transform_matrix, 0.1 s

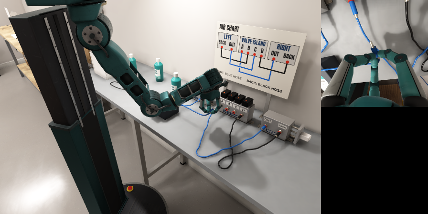R 431 273 967, 1 13 -99, 30 -95 -12, 4, tips 0 -6 148, 15 9 153, -6 3 150. Base. Camera 544 -605 1575, -32 77 -55, 94 34 -7
matrix: 0.955 0.298 0.014 0.431 0.293 -0.947 0.132 0.273 0.053 -0.121 -0.991 0.967; gripper: 0.004; thumb: 0.000 -0.006 0.148; index: 0.015 0.009 0.153; middle: -0.006 0.003 0.150
base: 0.000 0.000 0.000

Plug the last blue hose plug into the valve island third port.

matrix: 0.987 0.148 0.054 0.483 0.140 -0.982 0.129 0.290 0.072 -0.120 -0.990 0.950; gripper: 0.033; thumb: 0.000 0.017 0.132; index: -0.026 -0.015 0.117; middle: 0.024 -0.014 0.119
